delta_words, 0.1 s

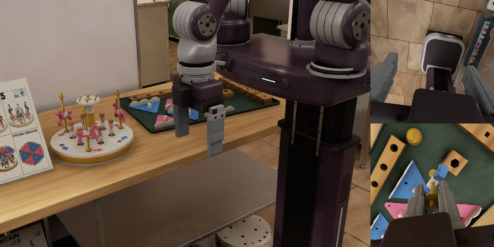R 110 467 1825, 5 98 16, 96 0 -29, 21. L 16 359 751, 0 100 0, -58 0 82, 94. Base. Camera 1466, -1 40 92, 100 2 0

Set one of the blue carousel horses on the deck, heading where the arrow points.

R right 2 up 1 tipaway 0 close 9 L right 2 tipaway 0 B500500500
